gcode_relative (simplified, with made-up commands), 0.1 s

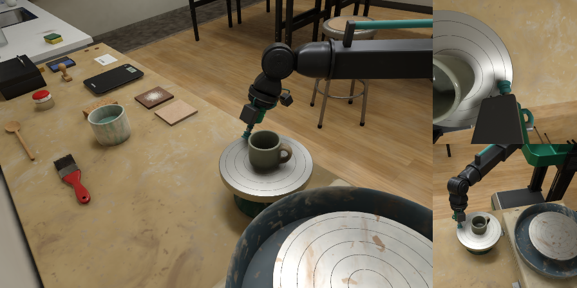R 652 637 110, 12 44 -89, 97 15 20, 40. Camera 232 1005 560, 64 -44 -63, -63 -77 -11

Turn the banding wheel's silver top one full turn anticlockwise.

G91 G1 X2.0 Y13.9 Z-0.3 A-3.1 B-1.4 C1.0 S40.0
